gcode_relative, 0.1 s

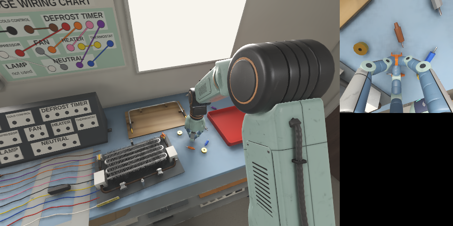R 459 -63 30, 1 0 -100, -89 -46 -1, 2, tips 0 -9 147, 8 5 147, -7 4 146. Base. Camera 54 185 633, 69 -22 -69, -30 -95 0

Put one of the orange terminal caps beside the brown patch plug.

G91 G1 X0.0 Y0.0 Z0.0 A0.0 B0.0 C0.0 S4.3
M100 (thumb) 0.0 -1.1 0.1
M100 (index) 2.1 1.2 -0.9
M100 (middle) -3.2 1.2 0.1
